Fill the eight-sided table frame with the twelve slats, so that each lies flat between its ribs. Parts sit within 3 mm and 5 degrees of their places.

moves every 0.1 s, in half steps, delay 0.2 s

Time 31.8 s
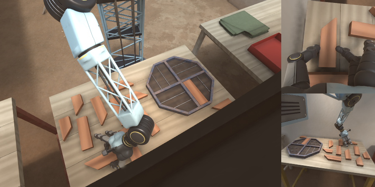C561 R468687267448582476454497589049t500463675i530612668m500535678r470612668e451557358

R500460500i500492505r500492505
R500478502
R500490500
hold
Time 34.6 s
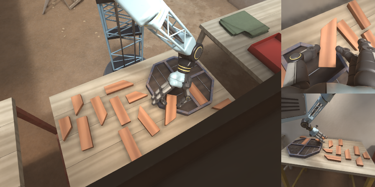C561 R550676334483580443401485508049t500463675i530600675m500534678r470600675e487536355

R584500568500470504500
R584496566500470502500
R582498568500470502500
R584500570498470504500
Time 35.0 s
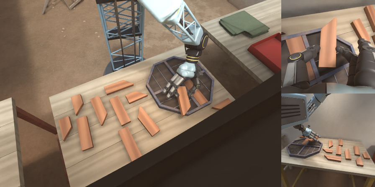C561 R568676348494580440403482486049t500463675i530600675m500534678r470600675e501537357

R584502568498470504500e570514518
R582502566498472502500e564512519
R571504558500474502500e560512521
R553512545500480502500
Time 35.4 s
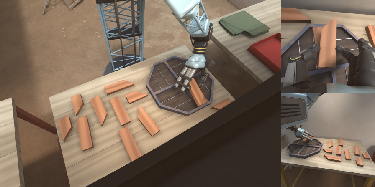C561 R585676363505579439408479466049t500463675i530600675m500534678r470600675e516539360

R533516527500488500500
R514512512500494498500
R504508506
R502502502500498500500
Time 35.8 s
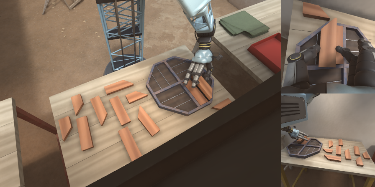C561 R595679371511579440413478455049t500463675i530600675m500534678r470600675e523542363

hold
R500500500
hold
hold
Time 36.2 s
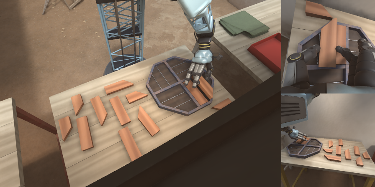C561 R596680371512579440414478454049t500463675i530600675m500534678r470600675e523542363

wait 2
R502500500
R502500500498502500500
R502502500
R500506500
R498512502
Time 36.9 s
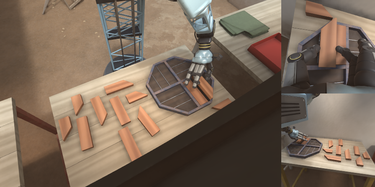C561 R596680371511579439413478455049t500463675i530600675m500534678r470600675e524543363

R498516502
R500516502
R502514502
R502512502
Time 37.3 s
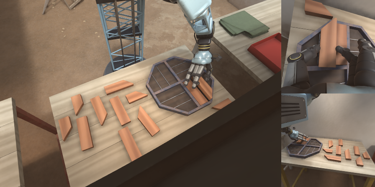C561 R596683371511579439413478455049t500463675i530600675m500534678r470600675e525545364

R502508502
R500504500
R500502500
hold
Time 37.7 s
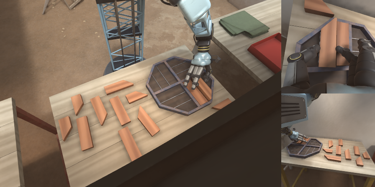C561 R596685372511579439413478455049t500463675i530600675m500535678r470600675e525547364

hold
hold
R500500500t500514497m500479494
Rt500501500m500499500
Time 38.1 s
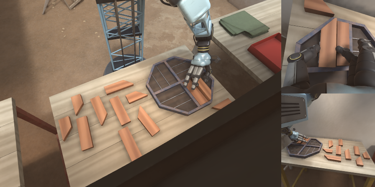C561 R596686371511579439413478455049t500463675i530600675m500535678r470600675e525547364

Rt500499500m500501500
hold
Rt500496500i500502499m500505500r500502499
Rt500494500i500511493m500506500r500511493
Ri500514491m500506500r500514491
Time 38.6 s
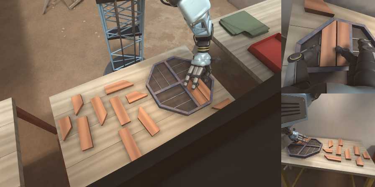C561 R596686371511579439413478455049t500463675i530600675m500535678r470600675e525547364

Ri500514491r500514491
Rt500498501i500514490r500514490
Ri500512491m500501501r500512491
R498488500
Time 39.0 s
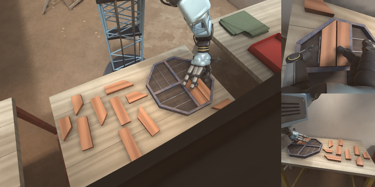C561 R596686371511579439413478455059t500458675i530614666m500540677r470614666e525547364

R496466500i500505496r500505496
R478450500502508498500i500504496r500504496
R450450499502520498500i500503497r500503497
R422464496502530498500t500498500m500502500e450484479
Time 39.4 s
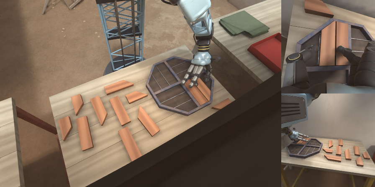C561 R596681372511579439413478456061t500457676i530623659m500541678r470623659e523542363

R408482496502534496500e442502479
R400496496502536496500e438512479
R400502496500538496500e442516483
R400500496500538498500e442514485
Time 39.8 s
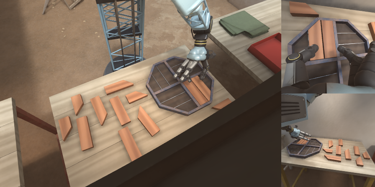C561 R579675371501580440405482474063t500456676i530625657m500542678r470625657e511541359

R400500496500538498500e436512485
R400500496500538498500e430512486
R400500496500538496500
R400502498500538496500
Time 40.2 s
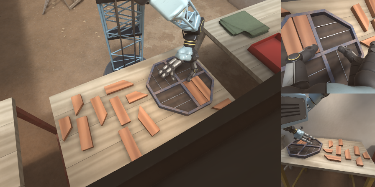C561 R558675370487580441401484500064t500455676i530625657m500543678r470625657e498543356

R402498496500538496500
R400500496500538498500
R400500496498538498500e418510498
R402500496498538498500e414508500
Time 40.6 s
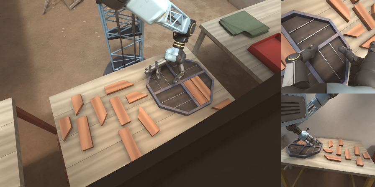C561 R537675370475581447404488527064t500455676i530625657m500543678r470625657e481544354

R400498496498538496500e406506504
R400500496498536496500
R400498496498536498500
R400500496498538498500
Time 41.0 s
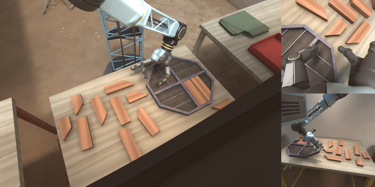C561 R517675369463581454415491552064t500455676i530625657m500543678r470625657e462545355

R400500496498538498500e404494518
R400500496498538496500e405496524
R400500496498536498500e403490526
R402500496496536498500e409492530
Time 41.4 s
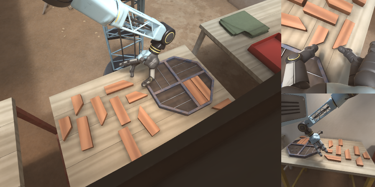C561 R496675368454582464431493572064t500455676i530625657m500543678r470625657e443544359

R404502496496536498500e411494534
R420508496498530498500
R448516497498520500500
R474516499498510500500
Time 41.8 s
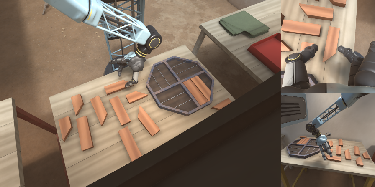C561 R475675368448582475452497588064t500455676i530625657m500543678r470625657e424543365

R490510500500504500500
R494504500
hold
R500502500
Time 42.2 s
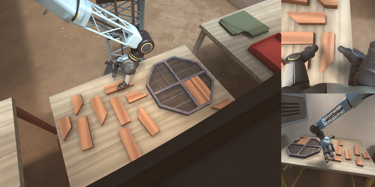C561 R470678368447582478459497591064t500455676i530625657m500543678r470625657e422544367

hold
hold
hold
R498520500
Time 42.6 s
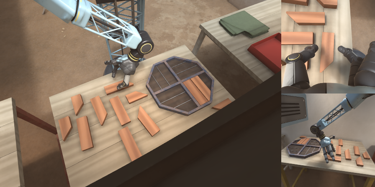C561 R470678368447582478458497591064t500455676i530625657m500543678r470625657e422544367

R498540500
R498550500
R500544500
R500538502e502534502
R500530500
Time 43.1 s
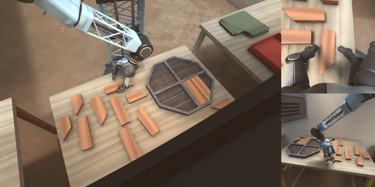C561 R469686367447582478458497591064t500455676i530625657m500543678r470625657e424550366

R500518500
hold
hold
Rt500502500m500498500
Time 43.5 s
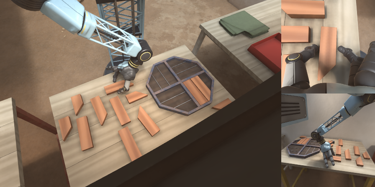C561 R469691368447582478458497591064t500455676i530625657m500543678r470625657e424554366

Rt500505500m500494500
Rt500509500m500491500
Rt500511500m500489500
Rt500504499i500499501m500495499r500499501
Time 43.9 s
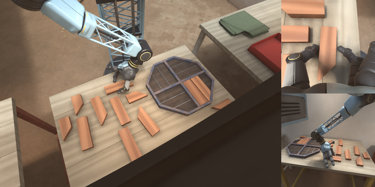C561 R469691368447582478458497591056t500459676i530625657m500538678r470625657e424554366

Rt500512497i500495504m500481495r500495504
Rt500521494i500493506m500466488r500493506
Rt500526492i500493506m500460485r500493506
R500496500i500492506m500462485r500492506
R500484500t500528491i500492506m500460484r500492506
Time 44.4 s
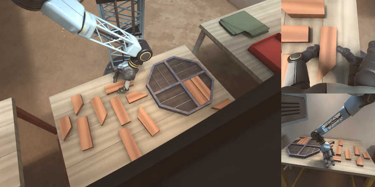C561 R469691368447582478458497591050t500462676i530620661m500535678r470620661e424554366

R500470500i500492506r500492506
R500454500i500492505r500492505
R500446500t500527492i500492505r500492505
R500450500i500492505r500492505
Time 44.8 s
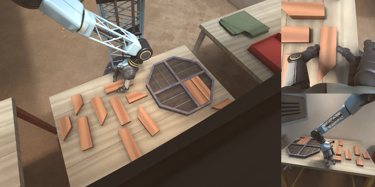C561 R469687368447582478458497591049t500463676i530611668m500535678r470611668e423550366

R500460500i500492505r500492505e492472500
R502476500e494488500
hold
hold
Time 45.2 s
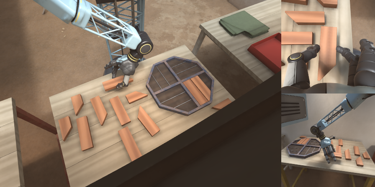C561 R469678368447582478458497591049t500463676i530602673m500535678r470602673e421543367

hold
R508494504500494500500
R520488506500486500500
R536490509500474500500
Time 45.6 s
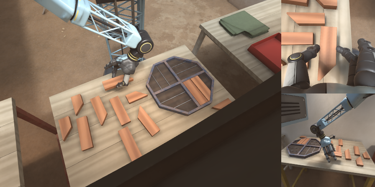C561 R470678368447582478458497591049t500463676i530599675m500535678r470599675e422543367

R548496513498466500500
R552500515498462500500
R554498515500462500500
R554498515500462500500
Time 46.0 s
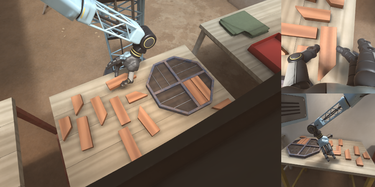C561 R478676370453582468441498581049t500463676i530599675m500535678r470599675e430542363

R554500513500462500500
R552500513500462500500
R550500513500462498500e540502487
R552498515500462498500e540498489
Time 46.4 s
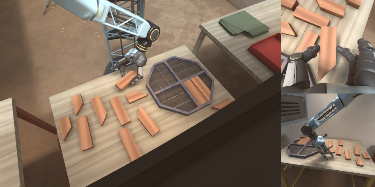C561 R489676372463582456421498562049t500463676i530599675m500535678r470599675e442542359

R552500515500462498500e544498489
R554498513500460500500e546494489
R554498513500460500500
R550498513500462498500
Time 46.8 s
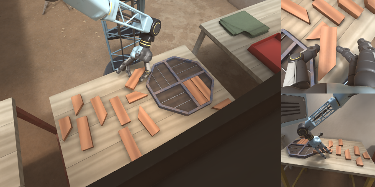C561 R500676375477582447407499538049t500463676i530599675m500535678r470599675e451541357

R550502513500462498500
R552500513500462498500
R552500513502462500500
R552498513502462500500
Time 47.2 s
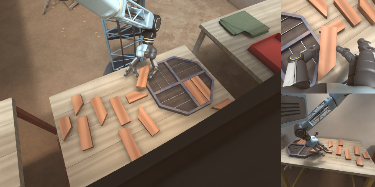C561 R511676377493582443401499511049t500463676i530599675m500535678r470599675e460539355

R552498511500460500500
R552500511500460498500
R552500511500462498500
R548502511502464498500
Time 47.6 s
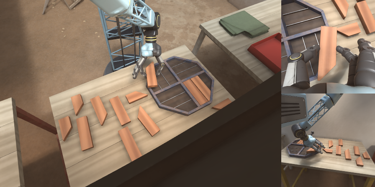C561 R523676380509582443402499483049t500463676i530599675m500535678r470599675e469536354

R546508509502466500500
R534518507500474500500
R520526506500486500500
R506520502502494498500
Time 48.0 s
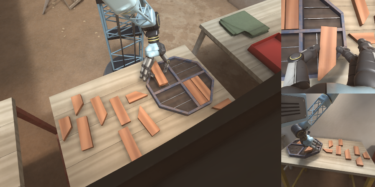C561 R533677382523582448409499458049t500463676i530599675m500535678r470599675e475534354

R502510500
R500502500500498500500
R502502502
hold
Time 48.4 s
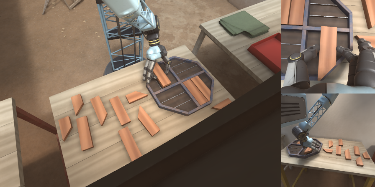C561 R535681383526582449411500454049t500463676i530599675m500535678r470599675e476536354

hold
hold
R500500500
hold
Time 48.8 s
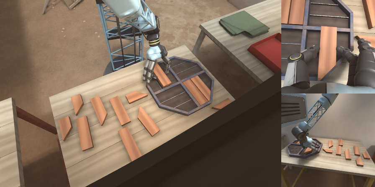C561 R535681383526582449411500454049t500463676i530599675m500535678r470599675e476536354

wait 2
R498500504
hold
R498502504
R500504502
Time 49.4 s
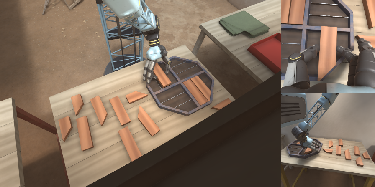C561 R535682383526582449411500454049t500463676i530599675m500535678r470599675e476537354

R500504502
R500504500
R500508500
R498510500
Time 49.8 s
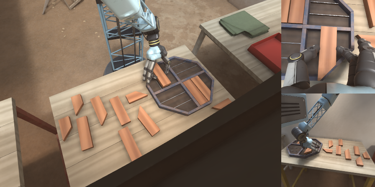C561 R535683383526582449411500454049t500463676i530599675m500535678r470599675e476538354

R498512500
R498510498
R498512498
R500512500
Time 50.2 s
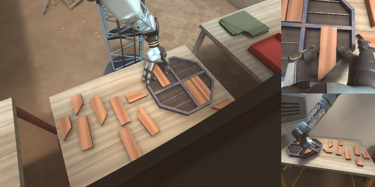C561 R534685383526582449411500454049t500463676i530599675m500535678r470599675e476540354

R500510502
R500506502
R500504500
hold
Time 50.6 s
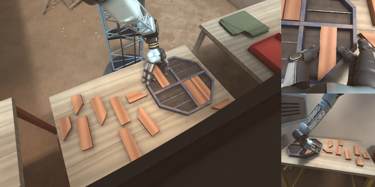C561 R534687383526582449411500454049t500463676i530599675m500535678r470599675e476542354

R500500500
R500500500
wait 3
Rt500514497m500479495
Rt500501500m500499500
Rt500499500m500501500
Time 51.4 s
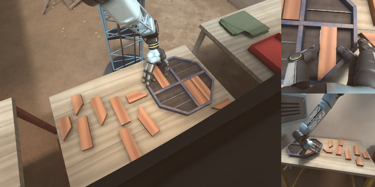C561 R534688383526582449411500454049t500462676i530599675m500535678r470599675e476543354

hold
Rt500499500
Rt500499500m500500499
Rt500496500m500503500
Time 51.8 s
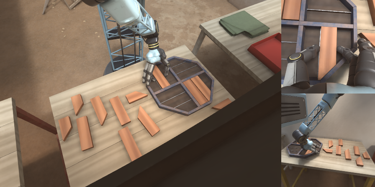C561 R534688383526582449411500454054t500460676i530599675m500538678r470599675e476543354

Rt500495500
Rt500496500m500503500
Rt500499500i500510494r500510494
R498488500i500515491m500501500r500515491
R496464500i500515490r500515490
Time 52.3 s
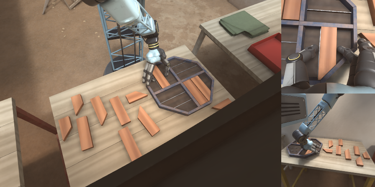C561 R534688383526582449411500454061t500457676i530600674m500541678r470600674e476543354

R478448494i500513491r500513491
R448446485502500502500
R415460474504500502500t500498500i500508494m500502500r500508494
R399478468506500502500i500505496r500505496
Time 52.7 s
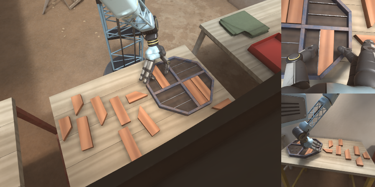C561 R530679382526582449411499454061t500457676i530616665m500541678r470616665e471533354

R391494468506502504500i500505495r500505495
R391498468506502504500i500505495r500505495
R391498468506500504500
R389496466506500504500
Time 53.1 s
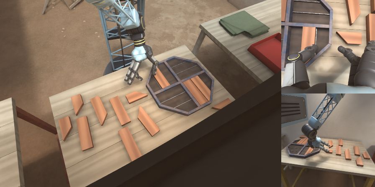C561 R508676375524585452411499455064t500455676i530620661m500543678r470620661e453520358

R389496468506502504500i500505496r500505496
R391498466506502504500
R391498468506502504500
R391498468506502504500i500504496r500504496
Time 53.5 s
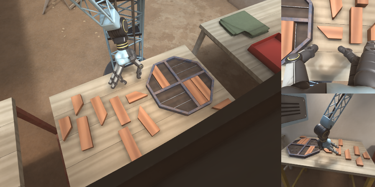C561 R486676368521587456411499455064t500455676i530621660m500543678r470621660e435510365

R391496466506502504500
R391498466506500504500
R391496466506500504500i500504496r500504496
R391498468506502504500e447472541
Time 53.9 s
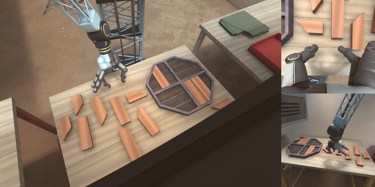C561 R463675362519589459410499455064t500455676i530622660m500543678r470622660e420502374

R391496468506502504500
R391498468506502504500
R391498468506500504500
R391498468506500504500
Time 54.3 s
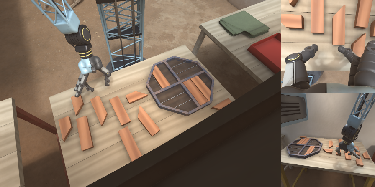C561 R440675355516592463410499456064t500455676i530622660m500543678r470622660e408497384

R393498466504502504500
R397500468504502504500
R413506474504502504500
R442514483
